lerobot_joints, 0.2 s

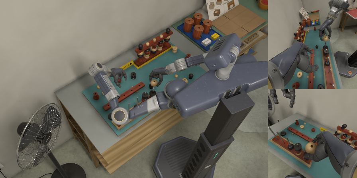R joints 7 63 -86 103 36 -66 80, 378 169 243, -17 37 -91, 91 41 -1, 27, tips 15 17 124, 15 73 125, 6 45 62, -10 43 56, -22 41 51. L joints 77 76 -68 72 114 -104 -45, 401 381 330, -33 -24 -91, -57 82 -1, 32, tips 15 -14 125, 15 -79 126, 6 -44 74, -10 -40 66, -22 -39 60. Torso joints 686. Base. Camera -514 718 1650, 52 -24 -82, -40 -92 1
{"right_j1.pos": 7.1, "right_j2.pos": 63.1, "right_j3.pos": -85.5, "right_j4.pos": 102.5, "right_j5.pos": 36.2, "right_j6.pos": -66.4, "right_j7.pos": 79.7, "right_grip.pos": 28, "right_thumb_x.pos": 15.0, "right_thumb_y.pos": 16.9, "right_thumb_z.pos": 124.5, "right_index_x.pos": 15.4, "right_index_y.pos": 73.1, "right_index_z.pos": 125.4, "right_middle_x.pos": 6.3, "right_middle_y.pos": 45.3, "right_middle_z.pos": 62.4, "right_ring_x.pos": -10.1, "right_ring_y.pos": 42.6, "right_ring_z.pos": 56.1, "right_little_x.pos": -21.7, "right_little_y.pos": 41.3, "right_little_z.pos": 50.8, "left_j1.pos": 76.8, "left_j2.pos": 75.8, "left_j3.pos": -67.8, "left_j4.pos": 72.2, "left_j5.pos": 113.9, "left_j6.pos": -103.9, "left_j7.pos": -45.3, "left_grip.pos": 33, "left_thumb_x.pos": 14.9, "left_thumb_y.pos": -14.4, "left_thumb_z.pos": 124.5, "left_index_x.pos": 15.1, "left_index_y.pos": -79.1, "left_index_z.pos": 125.8, "left_middle_x.pos": 6.3, "left_middle_y.pos": -43.6, "left_middle_z.pos": 74.4, "left_ring_x.pos": -10.2, "left_ring_y.pos": -40.0, "left_ring_z.pos": 65.8, "left_little_x.pos": -21.8, "left_little_y.pos": -38.6, "left_little_z.pos": 60.0, "t1.pos": 686.1, "forward.pos": 0.0, "left.pos": 0.0, "turn_left.pos": 0.0}

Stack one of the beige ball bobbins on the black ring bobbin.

{"right_j1.pos": 7.0, "right_j2.pos": 62.2, "right_j3.pos": -86.1, "right_j4.pos": 102.4, "right_j5.pos": 35.3, "right_j6.pos": -65.9, "right_j7.pos": 79.9, "right_grip.pos": 12, "right_thumb_x.pos": 16.2, "right_thumb_y.pos": 31.0, "right_thumb_z.pos": 122.4, "right_index_x.pos": 16.3, "right_index_y.pos": 60.0, "right_index_z.pos": 123.4, "right_middle_x.pos": 6.3, "right_middle_y.pos": 45.4, "right_middle_z.pos": 62.3, "right_ring_x.pos": -10.5, "right_ring_y.pos": 42.1, "right_ring_z.pos": 55.9, "right_little_x.pos": -21.3, "right_little_y.pos": 41.3, "right_little_z.pos": 50.7, "left_j1.pos": 76.8, "left_j2.pos": 75.8, "left_j3.pos": -67.8, "left_j4.pos": 72.2, "left_j5.pos": 113.9, "left_j6.pos": -103.9, "left_j7.pos": -45.2, "left_grip.pos": 33, "left_thumb_x.pos": 15.0, "left_thumb_y.pos": -14.3, "left_thumb_z.pos": 124.5, "left_index_x.pos": 15.2, "left_index_y.pos": -79.3, "left_index_z.pos": 125.8, "left_middle_x.pos": 6.3, "left_middle_y.pos": -43.6, "left_middle_z.pos": 74.5, "left_ring_x.pos": -10.3, "left_ring_y.pos": -39.9, "left_ring_z.pos": 65.4, "left_little_x.pos": -21.5, "left_little_y.pos": -38.6, "left_little_z.pos": 60.1, "t1.pos": 686.2, "forward.pos": 0.0, "left.pos": 0.0, "turn_left.pos": 0.0}
